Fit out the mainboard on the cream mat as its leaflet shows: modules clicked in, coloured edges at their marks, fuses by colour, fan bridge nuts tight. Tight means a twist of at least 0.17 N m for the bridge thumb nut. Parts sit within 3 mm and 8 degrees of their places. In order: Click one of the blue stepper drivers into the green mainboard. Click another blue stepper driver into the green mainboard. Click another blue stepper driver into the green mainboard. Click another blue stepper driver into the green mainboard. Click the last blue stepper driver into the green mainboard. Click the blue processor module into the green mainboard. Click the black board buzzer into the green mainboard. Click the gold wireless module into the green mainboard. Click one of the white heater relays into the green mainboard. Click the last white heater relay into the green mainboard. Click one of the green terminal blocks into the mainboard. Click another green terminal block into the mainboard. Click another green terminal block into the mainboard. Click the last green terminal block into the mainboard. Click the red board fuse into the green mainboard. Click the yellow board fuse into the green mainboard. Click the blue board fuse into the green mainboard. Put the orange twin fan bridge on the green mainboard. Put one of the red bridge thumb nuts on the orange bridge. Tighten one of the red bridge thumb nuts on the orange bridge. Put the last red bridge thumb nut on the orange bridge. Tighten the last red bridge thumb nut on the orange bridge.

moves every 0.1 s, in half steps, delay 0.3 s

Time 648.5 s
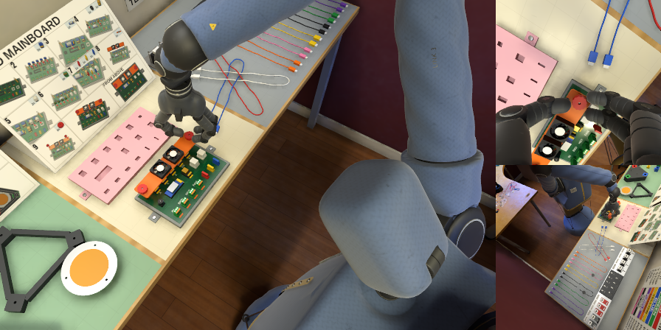C559 R467703396501600499600499500023t500477658i515522661m485522660e568567405

R501498497500398500500
R501500497500398500500e489480464
R501498497500398500500
R502496496500398500500
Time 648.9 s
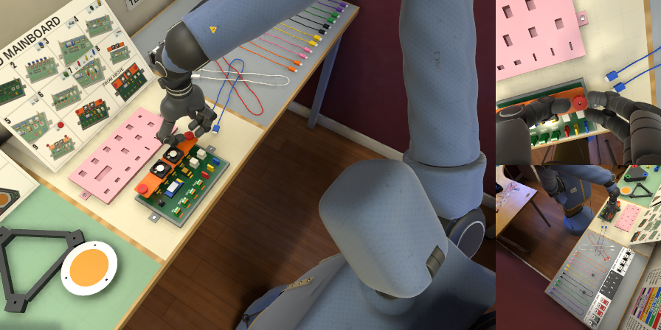C559 R467703396500600499573501569023t500477658i515522661m485522660e568561397

R503498498498400501500t500504500i500496500m500496500
R502498499498414501500t500506500i500494500m500495500e497498492
R500498500500436500500m500495500e506514525
R499498498500484500500t500504500i500494499m500495500e508530551
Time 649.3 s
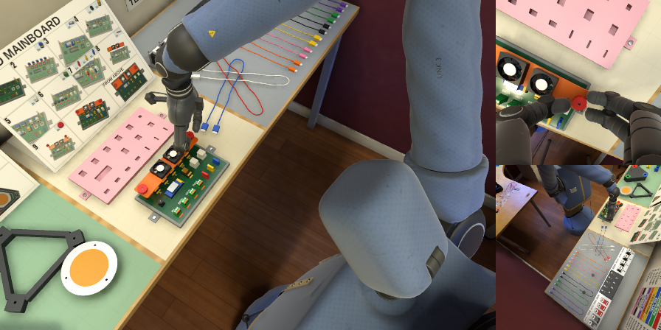C559 R467703396501600499506501600023t500477658i515522661m485522660e566557389

R499498498500532500500t500498500i500494500m500499500e511532555
R499498498502570499500t500500499i500498499m500498499e510544569
R498500497502592499500t500506496i500495497m500494497
R501500497500602500500t500511494i500492494m500490494
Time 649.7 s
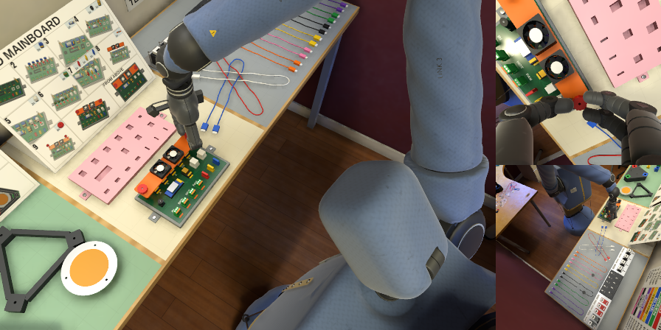C559 R467703396500600499463501593013t500481659i515516661m485518661e567558392

R500498496502604499500t500512493i500491494m500489494
R501498497502604499500t500513493i500489494m500487494
R500498496500604500500e501528535
R501498497500604500500
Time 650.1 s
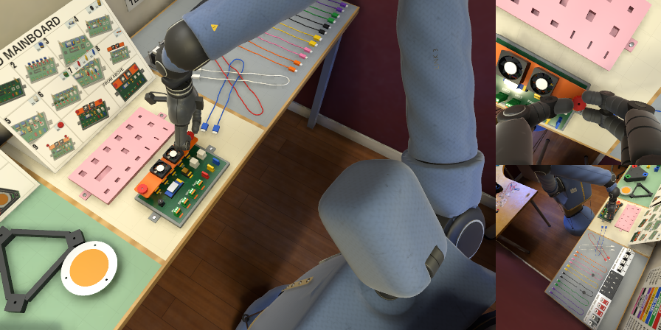C559 R467703396500600499522501598013t500481658i515515660m485518661e569566404

R501498497502604499500
R500498496502604499500e499528529
R500498496500604500500
R498498497500606500500
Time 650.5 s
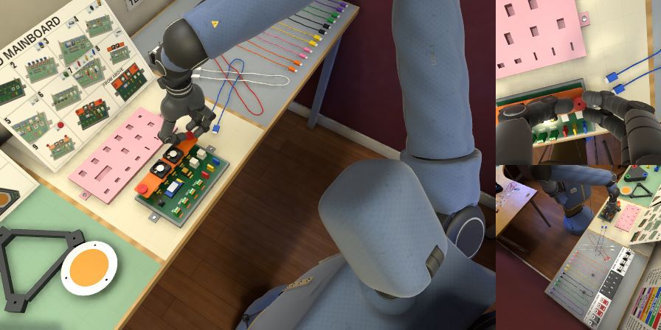C559 R467703396500600499582501557012t500481658i515515661m485518661e570572411

R498498497502604499500e497526525
R498498497502604499500
R498498497502604499500e499526524
R498498497500604500500
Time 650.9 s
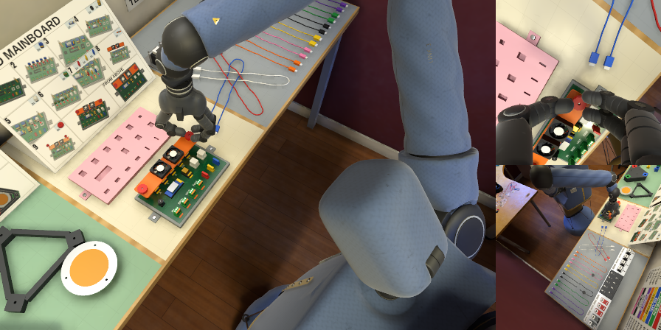C559 R467703397500600499599499485012t500481658i515515661m485518661e570578417

R498498497500602500500e499524522
R498498497500598500500e500508507
R498498497502594499500
R498496497502594499500e497518514
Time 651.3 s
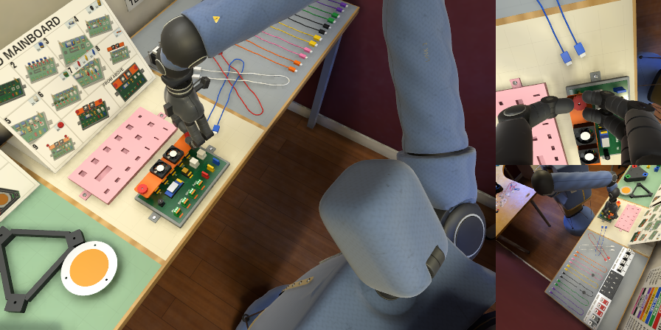C559 R467703397501600499562499422012t500481658i515515661m485518661e570583422

R496496498500598500500
R496496498500600500500e497524518
R496496498502600499500
R496496498502600499500e495520515
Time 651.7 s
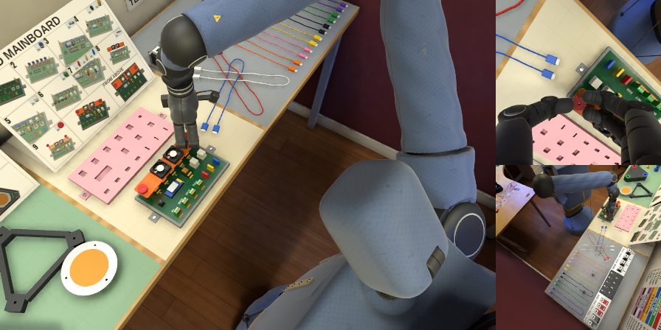C559 R468703397501600499498499400012t500481658i515515661m485518661e570586424

R496496498500600500500
R497496499500600500500
R497496499500600500500e495522515
R497496499502600499500
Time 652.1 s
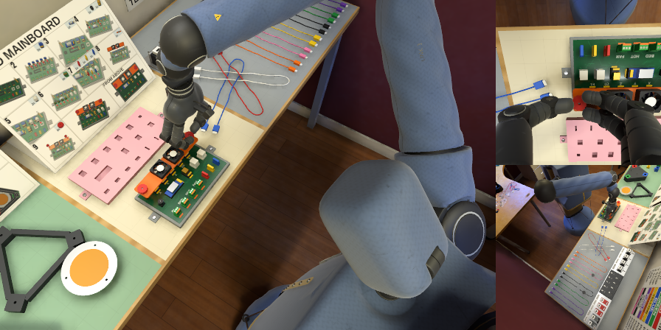C559 R468703396501600499432500427012t500481659i515515661m485518661e570590428

R497496499502600499500
R497496499500600500500e497522514
R497496499500592500500e501502502
R497496499500576500500e506474482
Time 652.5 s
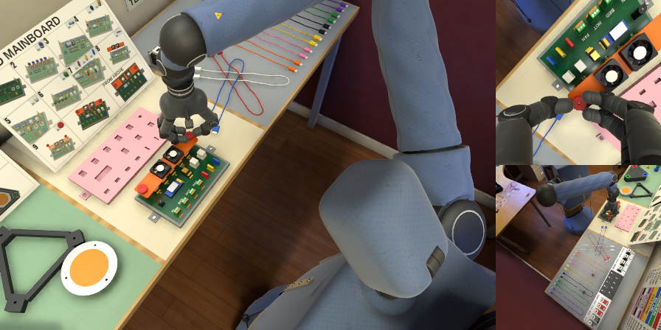C559 R468703396501600499401501489012t500481659i515515661m485518661e569595431

R499496498500550500500e505468478
R500496500501524502500
hold
hold
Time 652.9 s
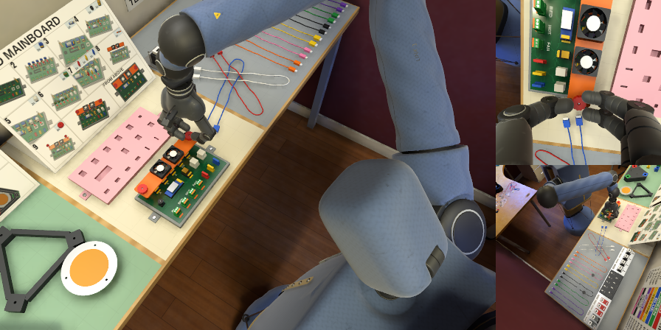C559 R468703396501600498414501551012t500481659i515514661m485517661e569594431

R500498500502480499500t500510494i500492495m500490494
R501498502502456499500t500503498i500497498m500496498e499488491
R501498502500430500500t500499500i500501500m500501500
R501498502500412500500t500498500i500503500m500503500e503482486
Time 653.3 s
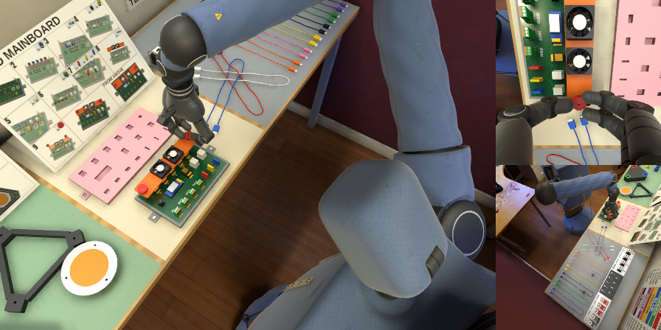C559 R468703396500600499419501559012t500481659i515514661m485517661e570592429

R501498502500404500500t500496500i500504500m500504500
R500498500500402500500t500495500i500504500m500505500e501478483
R499498498499402498500t500497500i500506499
R499496498500402500500t500499500i500504499m500501499e500478481
